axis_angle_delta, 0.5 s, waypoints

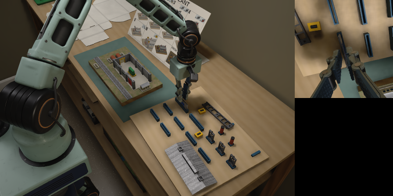R 540 40 72, 0 0 -100, -100 9 0, 12. Base. Camera 22 -524 871, 37 58 -73, 83 -55 -2

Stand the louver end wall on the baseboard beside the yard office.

position: 0.0 0.0 -1.7; rotation: 0.45 -0.89 0.05 0.1
base: 0.0 0.1 0.0
